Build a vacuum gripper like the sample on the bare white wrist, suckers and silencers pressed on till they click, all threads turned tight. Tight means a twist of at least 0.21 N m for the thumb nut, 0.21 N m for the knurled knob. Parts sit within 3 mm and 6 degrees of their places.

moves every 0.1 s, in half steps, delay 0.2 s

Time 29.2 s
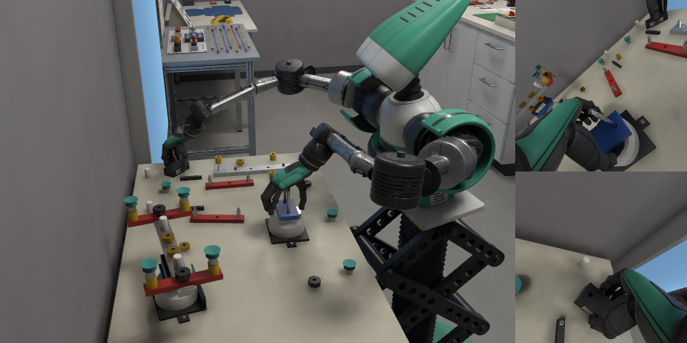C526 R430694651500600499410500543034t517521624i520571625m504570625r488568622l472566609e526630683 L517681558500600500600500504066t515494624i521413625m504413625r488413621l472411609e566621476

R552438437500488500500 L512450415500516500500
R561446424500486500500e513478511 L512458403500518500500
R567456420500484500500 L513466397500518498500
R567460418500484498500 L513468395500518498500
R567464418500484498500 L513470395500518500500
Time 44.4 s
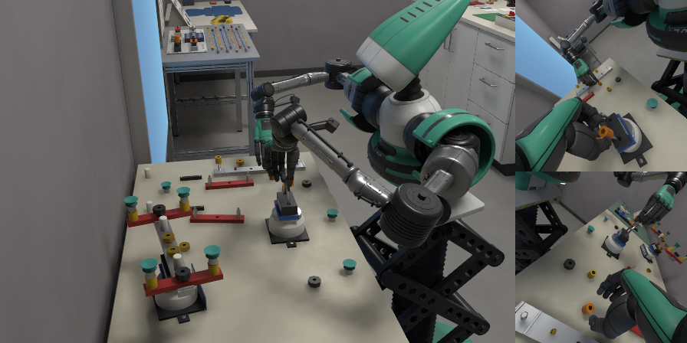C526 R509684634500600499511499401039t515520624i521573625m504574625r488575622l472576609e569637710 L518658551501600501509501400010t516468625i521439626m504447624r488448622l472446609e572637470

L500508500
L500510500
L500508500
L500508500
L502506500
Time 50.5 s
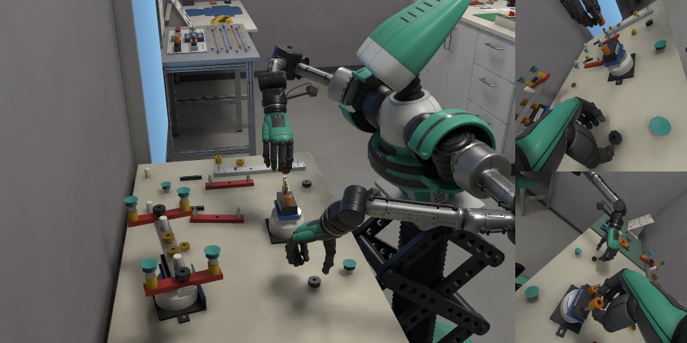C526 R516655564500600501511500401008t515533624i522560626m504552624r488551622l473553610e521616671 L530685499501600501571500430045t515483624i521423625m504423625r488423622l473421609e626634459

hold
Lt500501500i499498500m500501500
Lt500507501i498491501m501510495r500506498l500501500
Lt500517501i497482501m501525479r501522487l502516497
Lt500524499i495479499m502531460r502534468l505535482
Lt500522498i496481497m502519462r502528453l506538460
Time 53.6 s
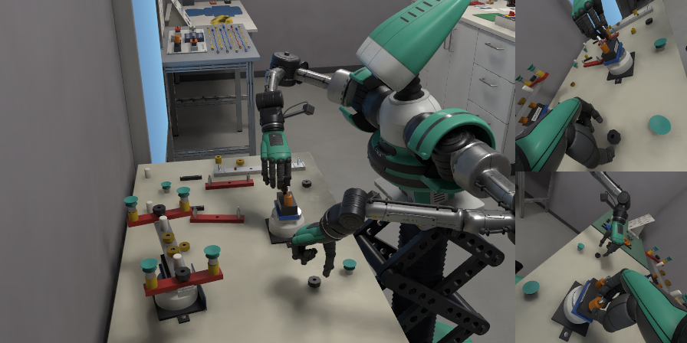C526 R515668564503600497511496401009t515533624i521561626m504553625r488551622l473553610e520622673 L530686498501600501571500430031t515485625i515422626m506457574r490460566l479461560e626634459

hold
Rt503515495
hold
Rt501508498i500492498
R500500500t501500500i500500501
Rt500499500i500501500m500501500r500501500l500501500
R500500500t500498500i500501499m500502500r500502500l500502500
Rt500498500i500502499m500503500r500503500l500503500
Rt500498500i500502500m500504500r500504500l500504500
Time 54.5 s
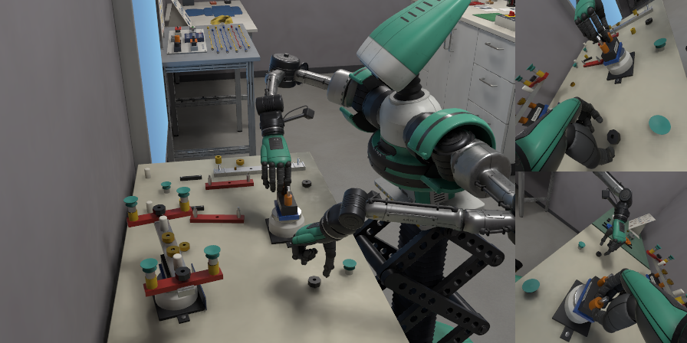C526 R515670564503600497511496401011t515532624i521562627m504553625r488551622l473553610e520623673 L530686499501600501571500430031t515485625i515422626m506457574r490460566l479461560e626634459

R500488500t500493500i500507500m500513500r500511500l499511500
R500468500t500488500i500511499m500516500r500522500l500519500
R500446506t500484500i500515499m500519500r500523500l500521500
R499428514t500489500m500514501l500515500
R496430534t500495500r500507500l500508499e519480523
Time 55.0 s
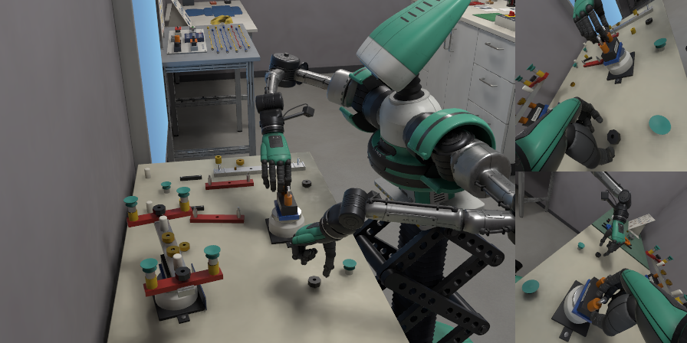C526 R515668564503600497511496401029t515524624i521569626m504566625r488564622l472566610e520622673 L530686499501600501571500430031t515485625i515422626m506457574r490460566l479461560e626634459

R492448560t500499500i500501500e534490538
R489476583502498500500r500501500
R486500599502496500500l500501500
R485520607502496500500
R485530609502496500500
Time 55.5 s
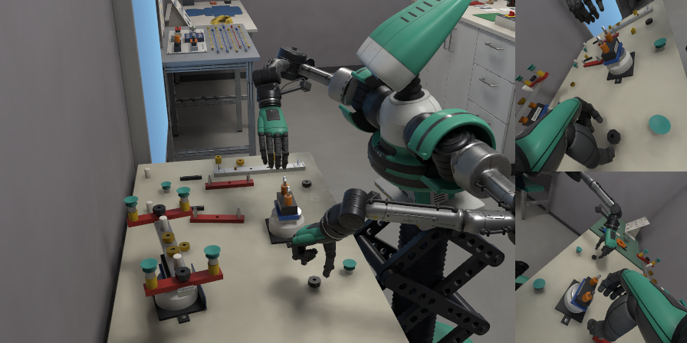C526 R513654575502600497511497401051t515514624i521580625m504580626r488580622l472582609e526620682 L530686498501600501571500430031t515485625i515422626m506457574r490460566l479461560e626634459

R485534607
R485538605502496500500
R487540605
R485542603504498500500
R485544603504496500500
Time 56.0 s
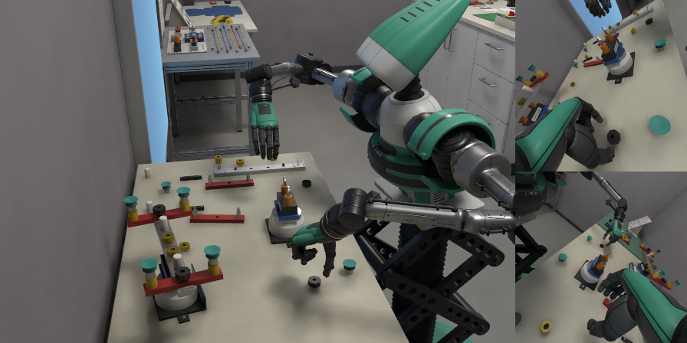C526 R508661603501600497514497401051t515514624i521580625m504580626r488580622l472583609e542629698 L530686499501600501571500430031t515485625i515422626m506457574r490460566l479461560e626634459

R485544601
R487546601502498500500
R487548601502498500500
R488548593502496500500
R489548579e526510506
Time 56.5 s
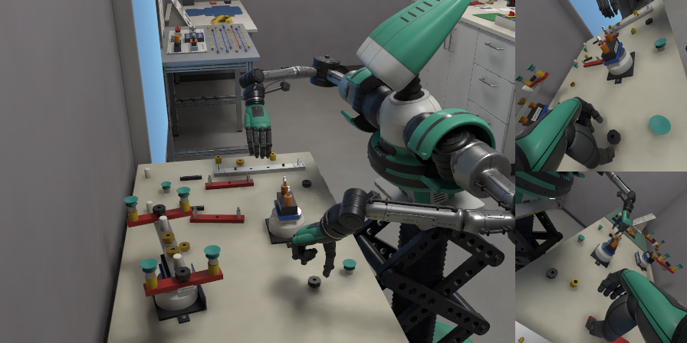C526 R503672629501600498517498401051t515514624i521580625m504580626r488580622l472583609e558634707 L530686499501600501571500430031t515485625i515422626m506457574r490460566l479461560e626634459

R492546558504498500500e516510503
R494540532e508510503 Le500502500
R497526512
R500512502500500502500
hold
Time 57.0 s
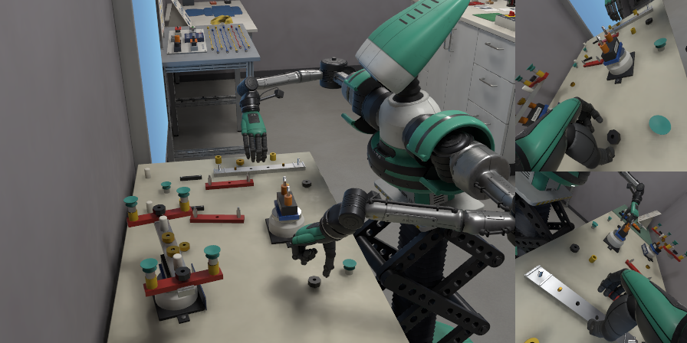C526 R499684647501600499519499402051t515514624i521580625m504580626r488580622l472583609e565636709 L530686499501600501571500430031t515485625i515422626m506457574r490460566l479461560e626635459

hold
hold
R498518500t500505500i500495500m500494500r500495500l500494500
R498534500
R500542500t500505500i500495500m500494500r500495500l500495500
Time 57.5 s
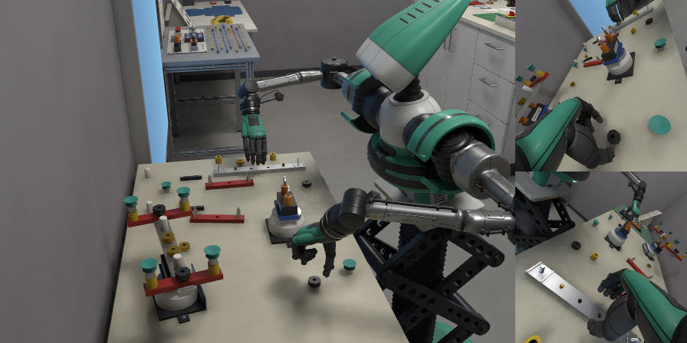C526 R499686648500600499519499402051t515514624i521580625m504580626r488580622l472583609e565636709 L530686499501600501571500430031t515485625i515422626m506457574r490460566l479461560e626635459

R500540500t500504500i500495500m500494500r500494500l500495500
R500528500502500500500t500504500m500494500r500494500l500495500
R500514500t500504500i500496500m500494500r500494500l500495500
Rt500504500i500496500m500494500r500494500l500495500
Rt500504500i500496500m500499499r500494500l500495500
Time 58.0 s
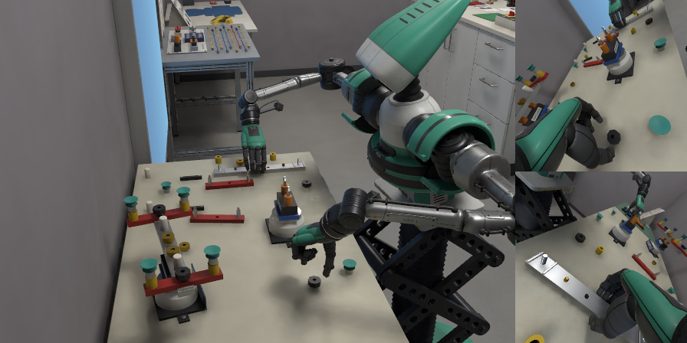C526 R499695648500600500519500402035t515521624i521572625m504570626r488571622l472573609e564636708 L530686499501600501571500430031t515485625i515422626m506457574r490460566l479461560e626635459

Rt500504500i500496500m500500499r500494500l500495500
Rt500501500i500499500m500498499r500499499l500495500
Rt501514497i500494499m500494499r500496499
Rt502527491i499487496m500491497r500495498
Rt503535486i499482494m501489496
